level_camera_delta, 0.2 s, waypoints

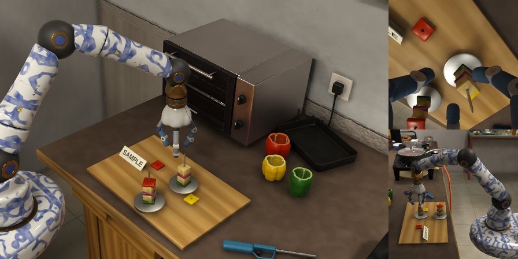R -9 916 1226, 2 100 -1, 87 -3 -49, 54, tips 0 -34 147, 30 17 147, -31 18 147. Camera 1058, 3 57 82, 100 -5 0

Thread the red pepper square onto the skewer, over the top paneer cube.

R473532537500483501499t500500500i500500500m501499500
